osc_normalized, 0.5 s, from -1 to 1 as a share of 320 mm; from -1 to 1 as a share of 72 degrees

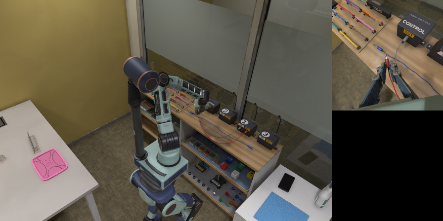R 524 185 93, 29 37 -88, 79 -61 1, 13. Base. Camera -691 -746 1351, 53 56 -63, 72 -69 -1

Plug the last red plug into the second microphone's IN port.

[0.058, -0.139, -0.002, 0.005, 0.001, -0.282, 1.00, 0.000, 0.000, 0.000]
